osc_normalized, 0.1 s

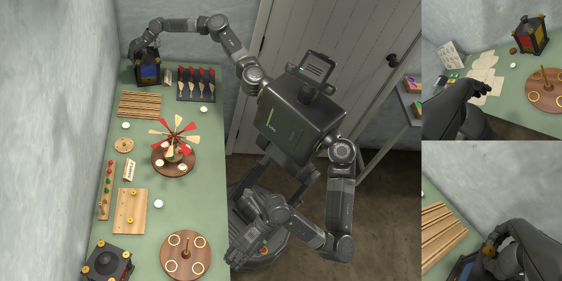R 158 -826 174, -1 0 -100, 88 -47 -1, 16, tips 15 33 123, 24 64 125, 6 63 124, -10 40 62, -21 39 56. L 483 203 287, 0 0 -100, -100 0 0, 96, tips 15 12 123, 21 -106 124, 4 -106 125, -13 -107 122, -28 -104 102. Base. Camera 939 374 1521, -45 -37 -81, -74 67 10

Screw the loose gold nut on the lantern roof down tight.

[0.003, 0.003, -0.002, 0.000, 0.000, -0.175, 0.98, 0.000, 0.014, -0.007, 0.001, -0.006, 0.000, -0.005, -0.018, -0.008, 0.000, 0.000, -0.009, 0.000, 0.000, 0.000, 0.000, 0.000, 0.000, 0.000, 0.000, 0.000, -1.00, 0.000, 0.000, 0.000, 0.000, 0.000, 0.000, 0.000, 0.000, 0.000, 0.000, 0.000, 0.000, 0.000, 0.000, 0.000, 0.000, 0.000, 0.000]
